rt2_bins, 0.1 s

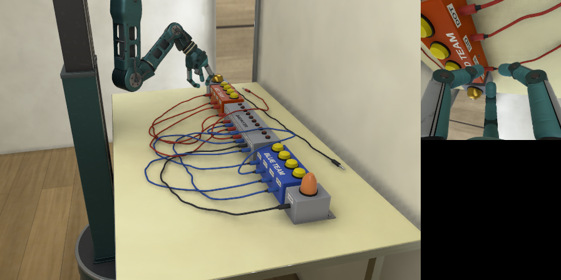R 346 123 909, 26 28 -92, -75 66 -1, 27, tips 0 -21 152, 19 11 153, -19 11 153. Base. Camera 9 -1398 1417, 21 87 -45, 97 -24 -1

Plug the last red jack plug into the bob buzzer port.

0 139 134 135 126 131 137 209 128 128 128 128 128 128 128 128 128 128 128 128
